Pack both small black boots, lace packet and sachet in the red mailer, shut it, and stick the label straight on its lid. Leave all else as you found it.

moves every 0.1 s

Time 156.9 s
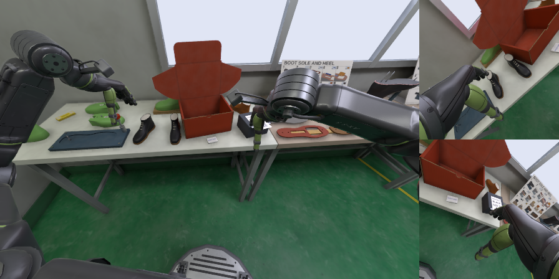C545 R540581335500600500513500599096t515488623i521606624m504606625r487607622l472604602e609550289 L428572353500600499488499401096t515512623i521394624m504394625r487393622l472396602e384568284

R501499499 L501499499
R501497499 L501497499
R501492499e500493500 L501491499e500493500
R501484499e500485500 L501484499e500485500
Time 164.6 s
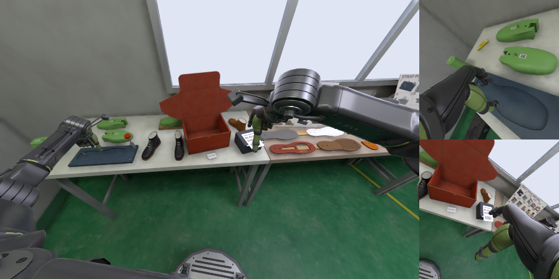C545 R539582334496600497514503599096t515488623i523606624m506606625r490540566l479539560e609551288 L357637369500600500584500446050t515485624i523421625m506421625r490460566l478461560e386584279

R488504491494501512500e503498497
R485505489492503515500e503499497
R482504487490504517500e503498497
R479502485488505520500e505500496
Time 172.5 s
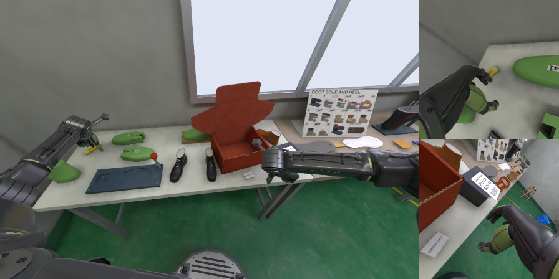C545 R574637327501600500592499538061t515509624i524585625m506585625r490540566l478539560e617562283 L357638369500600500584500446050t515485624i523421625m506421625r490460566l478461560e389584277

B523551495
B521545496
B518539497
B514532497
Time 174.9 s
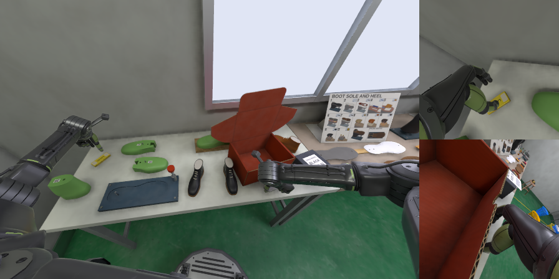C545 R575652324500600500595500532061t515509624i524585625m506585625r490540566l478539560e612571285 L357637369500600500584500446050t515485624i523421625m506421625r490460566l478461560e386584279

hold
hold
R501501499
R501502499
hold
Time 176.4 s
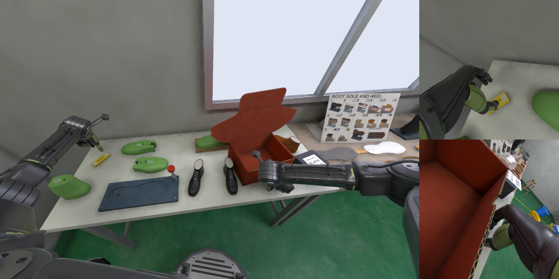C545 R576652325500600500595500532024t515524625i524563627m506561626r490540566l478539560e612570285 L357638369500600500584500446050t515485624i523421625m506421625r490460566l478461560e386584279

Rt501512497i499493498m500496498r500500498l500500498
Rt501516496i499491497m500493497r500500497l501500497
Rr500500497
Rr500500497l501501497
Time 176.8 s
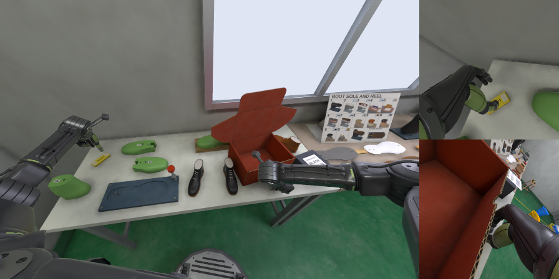C545 R576653324500600500595500532006t515535623i524556624m506556623r490540563l479539557e611570285 L357638369500600500584500446050t515485624i523421625m506421625r490460566l478461560e386584279

Rt501506499i499496499r500500497
R500499499i499496499m499497499r500500497l500500498
Rt501507498i499495499r500500497l500500498
Rt501508498m500496500l500500498
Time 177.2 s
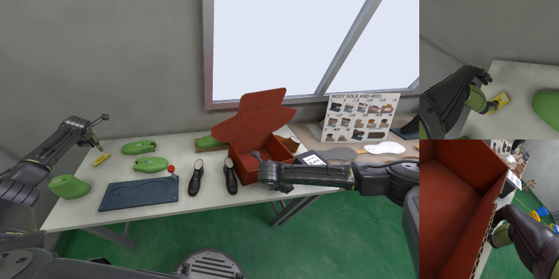C545 R576653324500600500595500532005t515535623i523555625m506555623r490540560l479540554e611570285 L357638369500600500584500446050t515485624i523421625m506421625r490460566l478461560e386584279

Ri499495499r500501497l500501498
Ri499494499m500496499l500501498
Rt501509497i499494498m500495498
Rt501510497i499493498r499501499l500501499
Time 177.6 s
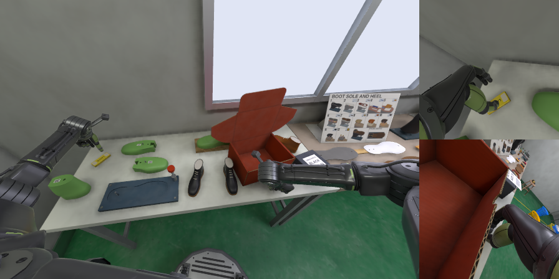C545 R576652324500600500595500532004t515535623i523554625m506554624r491541557l478541552e611570285 L357638369500600500584500446050t515485624i523421625m506421625r490460566l478461560e386584279

R501498499l500501499
R501490499i499494498r499501499
R501479499t502509497r500501499
R500467499500499500500t502508498i499495498m499496499r500502499
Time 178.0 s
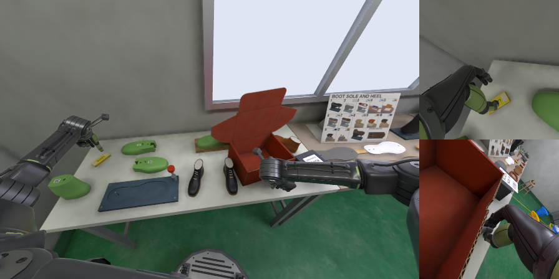C545 R576648324500600500595500532004t514535623i523554625m507554624r490542556l478542551e612568284 L357638369500600500584500446050t515485624i523421625m506421625r490460566l478461560e386584279

R499458498500497500500t501507498m499497499
R498452495500492500500i499496499e509472494
R497451493500487500500t501506498
R496454495500483500500t501505499i499497499m500498499r500499501l500500501
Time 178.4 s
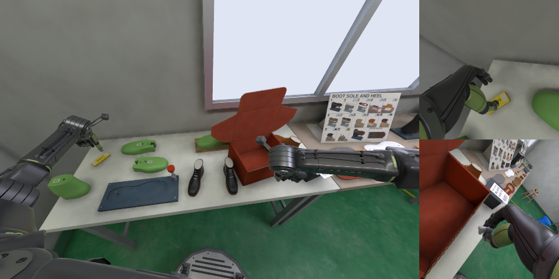C545 R574626323500600500589500545005t514534624i523554625m506554624r490543556l478542551e617557281 L357637369500600500584500446050t515485624i523421625m506421625r490460566l478461560e386584279

R496458500500482500500i500497499m500498500l501499501
R496467509500481500500t501504499r500499502l501499502
R497475519500481500500t501504499i500498499r500499502l501499502e503484494
R498482528500482500500m500499499r500499503l500499502e500487498
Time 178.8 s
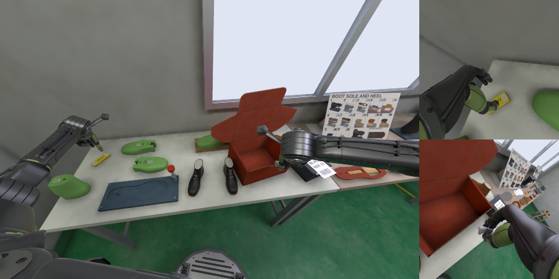C545 R572613329500600500573500569006t514533624i524554625m506554625r490542558l479541553e620549277 L357637369500600500584500446050t515485624i523421625m506421625r490460566l478461560e386584279

R497488534500482500500t501503500i499498500r500499503l500499502e497492502
R494493535501481500500i499499500l500499502
R490496533501481500500t501502500m500499500r500500502l501500502
R483500527501481500500i500498499r500500502l501500502
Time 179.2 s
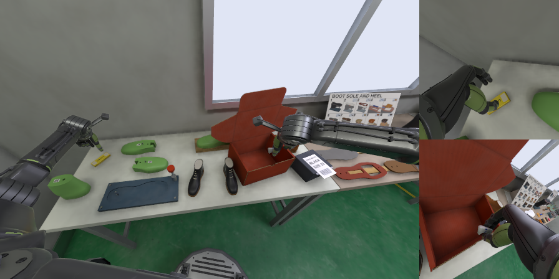C545 R568610344501600500551499586007t515533625i523555626m506554625r490541561l479540556e619547278 L357637369500600500584500446050t515485624i523421625m506421625r490460566l478461560e386584279

R476506521500481500500r500500502
R469510515500482501500r500499502l500500502
R465512509501483501500e485505516
R469511504501485500500e486504514
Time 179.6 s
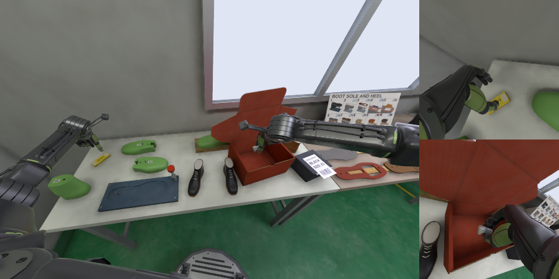C545 R554615350500600500526500597007t515532625i524554626m506554625r490540564l479540558e613549285 L357637369500600500584500446050t515485624i523421625m506421625r490460566l478461560e386584279

R477508502501490500500r500500501e490504510
R489504500500495501500e493502506
Re499500501
R501498499
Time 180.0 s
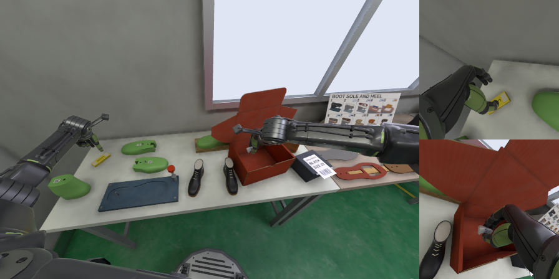C545 R550617350500600500519500598007t515532625i524554626m506554625r490540564l479540558e610550287 L357638369500600500584500446050t515485624i523421625m506421625r490460566l478461560e386584279

hold
R501501500
R501510502
R501521504
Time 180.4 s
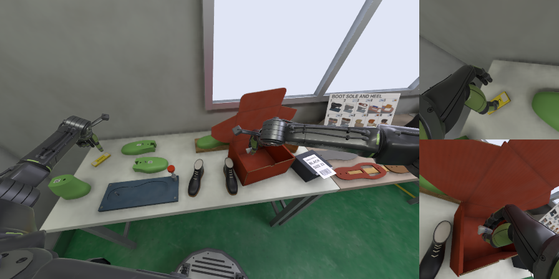C545 R550620351500600500519500598007t515532625i524554626m506554625r490540564l479540558e610551288 L357638369500600500584500446050t515485624i523421625m506421625r490460566l478461560e386584279

R501533503
R501541501l500499501
R501542499e493523505
R500539499e492520505
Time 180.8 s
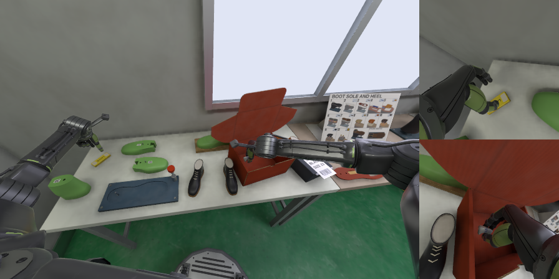C545 R550637352500600500519500598007t515532625i524554626m506554625r490540565l478539559e607561289 L357638369500600500584500446050t515485624i523421625m506421625r490460566l478461560e386584279

R500534499e491519505
R501529499e493518503
R501521499e496514501
R501516498e495510502
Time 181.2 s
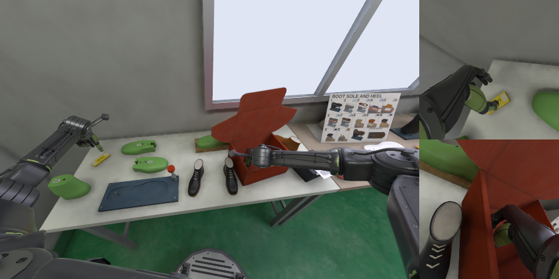C545 R550648352500600500519500598007t515532625i524554626m506554625r490540565l478539559e605568291 L357637369500600500584500446050t515485624i523421625m506421625r490460566l478461560e386584279

R501508499
hold
hold
hold
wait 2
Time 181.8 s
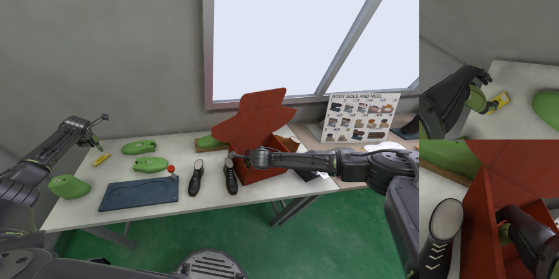C545 R550651352500600500519500598007t515532625i524554626m506554625r490540565l478539559e604569291 L357638369500600500584500446050t515485624i523421625m506421625r490460566l478461560e386584279

Rt500496500i500506501m500507501r500500501
Rt500485500i500519501m501520501
Rt500479500i501527500m500525500r500500501l501500501
Rt500482499i499522498m500521499
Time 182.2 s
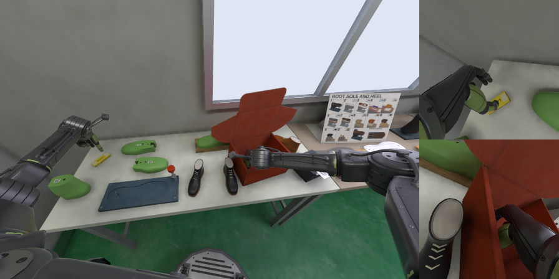C545 R550651352500600500519500598038t515519625i525572627m507572626r490540565l479539559e604569291 L357638369500600500584500446050t515485624i523421625m506421625r490460566l478461560e386584279

Rt500489499i499513498m500512499
Rt500496499
Rt500499500i500501500m500502500
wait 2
R501497499
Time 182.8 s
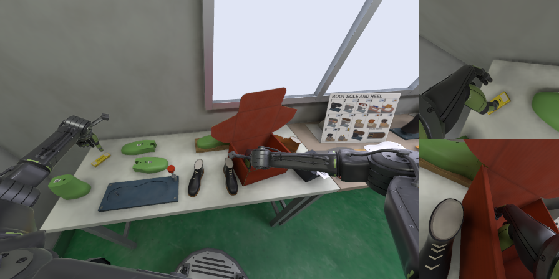C545 R550651352500600500519500598061t515509624i524584625m507584625r490540566l479539560e604569291 L357638369500600500584500446050t515485624i523421625m506421625r490460566l478461560e386584279

R501489499
R501478499
R501467499
R501460498
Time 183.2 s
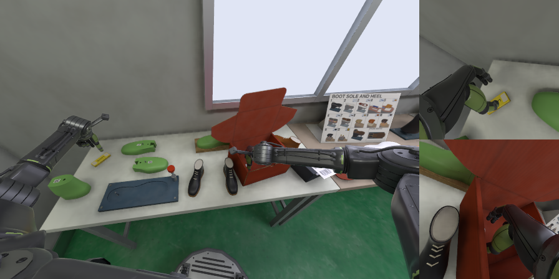C545 R550642352500600500519500598061t515509624i524584625m506584625r490540566l479539560e606565290 L357638369500600500584500446050t515485624i523421625m506421625r490460566l478461560e386584279

R501453498e505473498
R500450498e504470498 Le501501502
R491455493499495499500e502474498
R482465486498489498500e497480501
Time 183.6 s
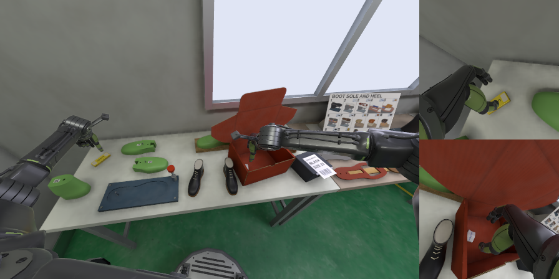C545 R548622351500600500517500599061t515509624i524584625m506584625r490540566l479539560e609553289 L357637369500600500584500446050t515485624i523421625m506421625r490460566l478461560e386584279

R476478481498485498500e494484503
R472489479498483498500e492490505
R470495479498482497500
R470496482498482497500
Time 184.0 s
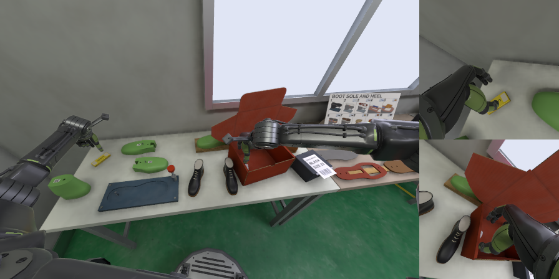C545 R537616343505600498492503600061t515509624i524584625m506584625r490540566l479539560e606548290 L357637369500600500584500446050t515485624i523421625m506421625r490460566l478461560e386584279

R471498485498482498500
R472501488498482498500
R473504492498482497500
R473506495498482497500
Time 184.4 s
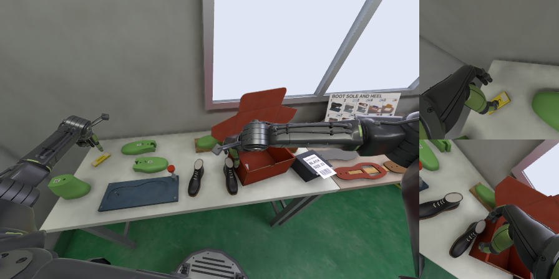C545 R524617338510599497466507594061t515509624i524584625m506584625r490540566l479539560e600548294 L357637369500600500584500446050t515485624i523421625m506421625r490460566l478461560e386584279

R474507499499482497500
R475508501499482497500e479500511
R475509502499482497500
R475508503500482497500
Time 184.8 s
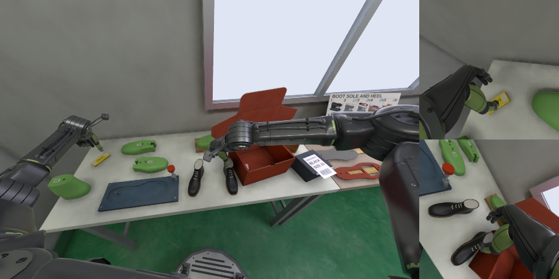C545 R513620338516599498442511581061t515509624i524584625m506584625r490540566l479539560e591548299 L357637369500600500584500446050t515485624i523421625m506421625r490460566l478461560e386584279

R475508503500482497500
R476508502500482497500
R477506502500482497500
R477504502501482497500
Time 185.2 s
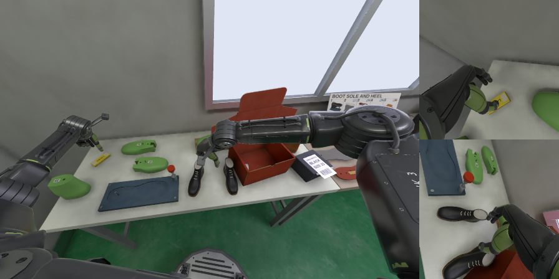C545 R502624340521598503423515562061t515509624i524584625m506584625r490540566l479539560e581550303 L357637369500600500584500446050t515485624i523421625m506421625r490460566l478461560e386584279

R478502502501482497500
R478502502501482497500
R479501503501482497500e476504505
R481500503501483497500e477503504
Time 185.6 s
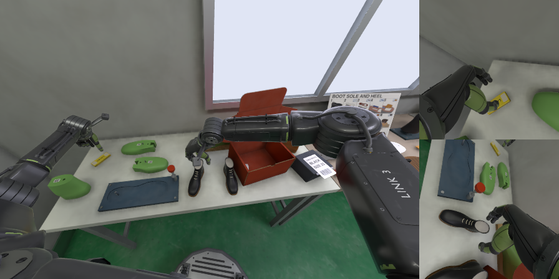C545 R493625342524597509411518542061t515509624i524584625m506584625r490540566l479539560e572552305 L357637369500600500584500446050t515485624i523421625m506421625r490460566l478461560e386584279

R485499502501486498500
R489500500501490498500
R495500499501495499500
hold
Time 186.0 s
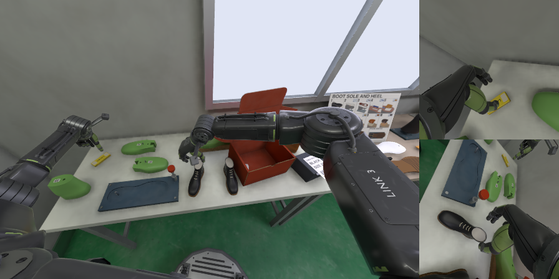C545 R487626343525596515405521525061t515509624i524584625m506584625r490540566l479539560e566553306 L357637369500600500584500446050t515485624i523421625m506421625r490460566l478461560e387584279

hold
hold
hold
R503506500500499500500t500499500i500501500m500501500
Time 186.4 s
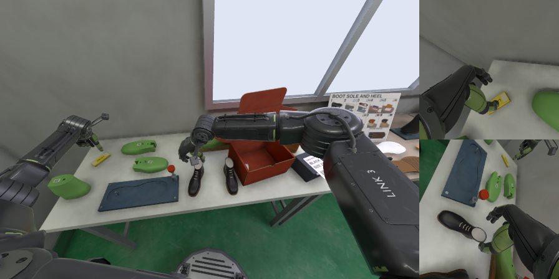C545 R487626343525596515405521525061t515509624i524584625m506584625r490540566l479539560e566554306 L357637369500600500584500446050t515485624i523421625m506421625r490460566l478461560e386584279

R505514500
R506519500500499500500
R506519499500499500500
R505517498
